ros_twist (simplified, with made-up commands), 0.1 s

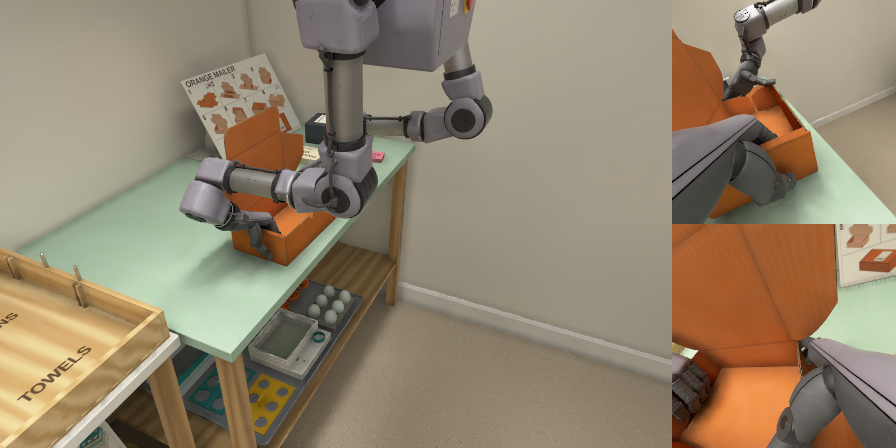R 287 -100 792, -12 79 -61, 96 -7 -28, 96, tips 15 -38 106, 29 133 104, 5 133 105, -19 133 102, -45 125 82. L 261 116 765, -33 -5 -94, 3 100 -6, 4, tips 16 -38 123, 21 -56 123, 5 -57 123, -12 -58 121, -31 -63 109. Base. Camera -287 881 1430, 37 -76 -53, -90 -44 -1

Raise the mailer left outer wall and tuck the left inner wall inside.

right_twist: {linear: {x: 0.000, y: 0.000, z: 0.000}, angular: {x: 0.00, y: 0.00, z: 0.00}}
right_gripper: {position: 0.096}
right_thumb: {thumb_x: 0.000, thumb_y: 0.000, thumb_z: 0.000}
right_index: {index_x: 0.001, index_y: -0.007, index_z: 0.010}
right_middle: {middle_x: 0.000, middle_y: 0.000, middle_z: 0.000}
right_ring: {ring_x: 0.000, ring_y: 0.000, ring_z: 0.000}
right_little: {little_x: 0.000, little_y: 0.000, little_z: 0.000}
left_twist: {linear: {x: -0.005, y: 0.000, z: 0.008}, angular: {x: -0.43, y: 0.05, z: 0.24}}
left_gripper: {position: 0.000}
left_thumb: {thumb_x: -0.001, thumb_y: 0.019, thumb_z: 0.023}
left_index: {index_x: 0.000, index_y: 0.000, index_z: 0.000}
left_middle: {middle_x: 0.000, middle_y: 0.000, middle_z: 0.000}
left_ring: {ring_x: 0.000, ring_y: 0.000, ring_z: 0.000}
left_little: {little_x: 0.000, little_y: 0.000, little_z: 0.000}
cmd_vel: {linear: {x: 0.000, y: 0.000}, angular: {z: 0.00}}
